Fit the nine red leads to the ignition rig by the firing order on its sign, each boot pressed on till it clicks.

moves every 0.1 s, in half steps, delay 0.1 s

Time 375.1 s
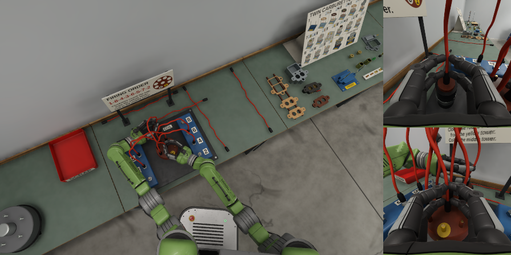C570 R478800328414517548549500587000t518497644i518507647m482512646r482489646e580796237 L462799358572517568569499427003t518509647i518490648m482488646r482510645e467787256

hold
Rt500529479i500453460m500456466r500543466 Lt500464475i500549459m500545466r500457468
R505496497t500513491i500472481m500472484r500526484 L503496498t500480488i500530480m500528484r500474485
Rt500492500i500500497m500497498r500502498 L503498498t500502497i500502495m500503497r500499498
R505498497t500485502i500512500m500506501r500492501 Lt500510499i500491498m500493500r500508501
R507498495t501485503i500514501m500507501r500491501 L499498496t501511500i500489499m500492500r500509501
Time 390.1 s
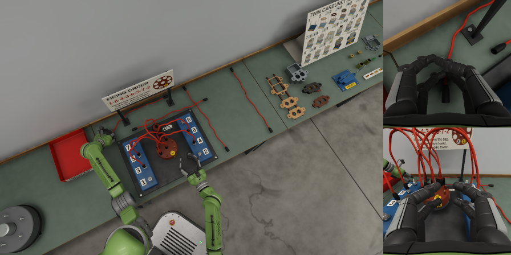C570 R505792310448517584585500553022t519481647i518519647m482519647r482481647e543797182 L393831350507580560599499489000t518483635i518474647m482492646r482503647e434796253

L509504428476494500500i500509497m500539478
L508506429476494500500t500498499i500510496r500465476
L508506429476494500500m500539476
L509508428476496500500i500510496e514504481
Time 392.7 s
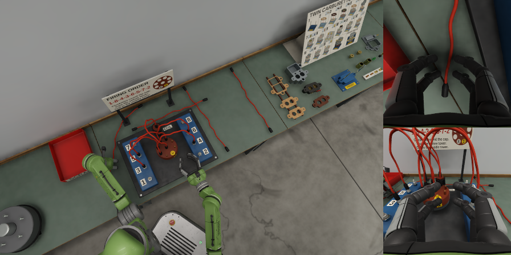C570 R505792310448517584585500553022t519481647i518519647m482519647r482481647e543796182 L398833306500599514600500503033t518522647i518473646m482476646r482523646e443795240

Lt500502499
Lm500502501
hold
L501496497
L501494497
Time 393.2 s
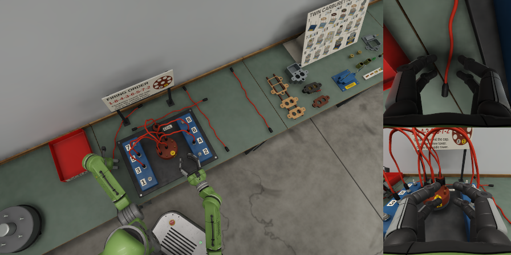C570 R505792310448517584585500553022t519481647i518519647m482519647r482481647e543796182 L398833306500599514600500503039t518528646i518472646m482472647r482529646e443795240

L501488497
L501478497
L499468496496500501500
L501460497493500500500
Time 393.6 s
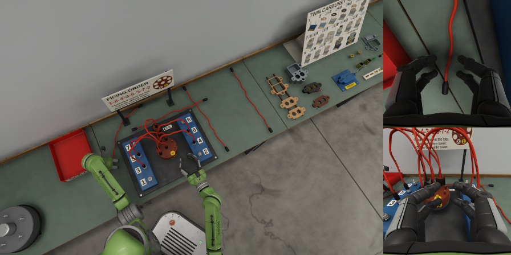C570 R505792310448517584585500553022t519481647i518519647m482519647r482481647e543796182 L398831306500599514600500503039t518528646i518472646m482472647r482529646e443793240

L500458500490500500500
L500462500486500500500
Re500502500 L502472499486500500500e492456520
L502482499490500500500
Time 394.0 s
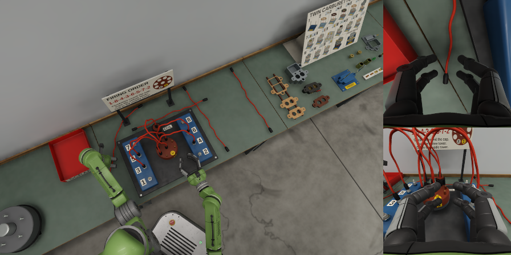C570 R505792310448517584585500553022t519481647i518519647m482519647r482481647e543796182 L397822306500600506600500503039t518528646i518472646m482472647r482529646e441786244

L502490499493500500500
hold
L499496498
hold
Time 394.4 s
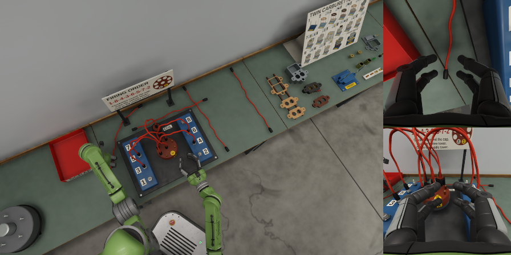C570 R505792310448517584585500553022t519481647i518519647m482519647r482481647e543797182 L398820306500600500600500503039t518528646i518472646m482472647r482529646e440781246

hold
R501452497 L511456517512508492500
R501404497 L521414534524514486500
R501386497 L524398539529518483500
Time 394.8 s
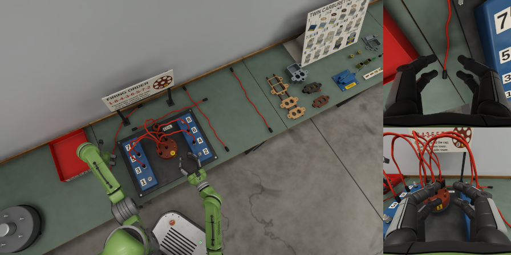C570 R505785310448517584585500553022t519481647i518519647m482519647r482481647e543796182 L399814309504600506600496499039t518528646i518472646m482472647r482528646e440779246

R501388494 L524402539529518483500
R501388497e500480517 L524402542529518483500e480456514
R502390499e497490521 L522404543528518481500e476464519
R502390499 L521402541528518481500
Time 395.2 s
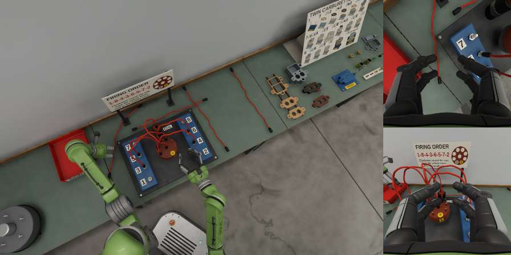C570 R505761309448517584585500552022t519481647i518519647m482519647r482481647e542788188 L405792319519595526597485483039t518528646i518472646m482472647r482528646e437768248

R508396497e499476527 L523404540529518483500e476464519
R524412489500502500500e500484522 L524402539529516483500e474472522
R541430482499504498500e504490517 L524404539529516483500e472470524
R564454476497506499500e506492513 L529408536528518484500e477470520
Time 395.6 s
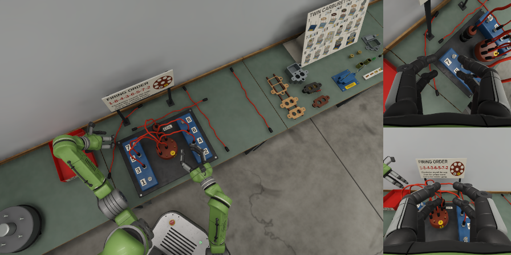C570 R509740308449517585586500551022t519481647i518519647m482519647r482481647e542782197 L410771330535584541592478466039t518528646i518472646m482472647r482528646e431759253

R582474471497506499500 L539418529526518485500
R595488465497508499500 L556434518524518486500e497498509
R602496462497510499500 L571446508523518487500
R602500462497510499500 L586462495519518489500
